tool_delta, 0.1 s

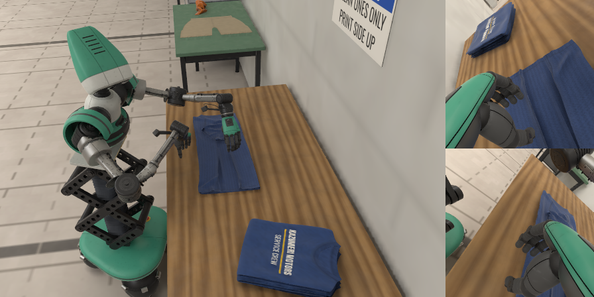R -237 1102 1470, 0 100 -1, -8 1 100, 49, tips 15 15 124, 21 79 125, 4 79 126, -13 80 122, -28 82 109. L -11 1095 1498, 1 100 0, -23 0 97, 50, tips 15 -15 124, 21 -79 125, 4 -79 125, -13 -80 121, -27 -81 109. Base. Camera 2019, -2 60 80, 100 3 0

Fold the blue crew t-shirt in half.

R501501501499500499501t500500500i500500500m500500500r500500500l500500500 L500489499500500514499i500500500m500500500r500500500l500499500 B500500500
